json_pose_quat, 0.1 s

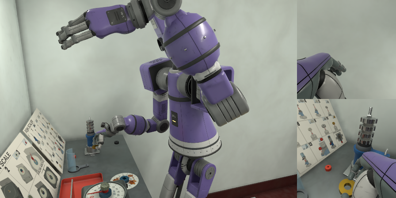R 361 -332 81, 49 2 -87, 6 -100 1, 17, tips 17 24 107, 17 68 108, 6 44 65, -10 42 58. L 507 246 677, 32 -86 -40, -93 -36 3, 96, tips 15 12 123, 21 -106 124, 4 -106 125, -13 -107 122. Base. Camera 638 832 648, -46 -85 -24, -88 48 -1
{"right": {"position": [0.361, -0.332, 0.081], "rotation": [0.004, -0.967, -0.028, -0.253], "gripper": 0.017, "thumb": [0.017, 0.024, 0.107], "index": [0.017, 0.068, 0.108], "middle": [0.006, 0.044, 0.065], "ring": [-0.010, 0.042, 0.058]}, "left": {"position": [0.507, 0.246, 0.677], "rotation": [0.320, 0.695, -0.465, 0.445], "gripper": 0.096, "thumb": [0.015, 0.012, 0.123], "index": [0.021, -0.106, 0.124], "middle": [0.004, -0.106, 0.125], "ring": [-0.013, -0.107, 0.122]}, "base": [0.000, 0.000, 0.000]}

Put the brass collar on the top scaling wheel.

{"right": {"position": [0.361, -0.339, 0.134], "rotation": [0.000, -0.967, -0.008, -0.254], "gripper": 0.002, "thumb": [0.017, 0.028, 0.105], "index": [0.018, 0.063, 0.106], "middle": [0.006, 0.044, 0.064], "ring": [-0.010, 0.042, 0.057]}}
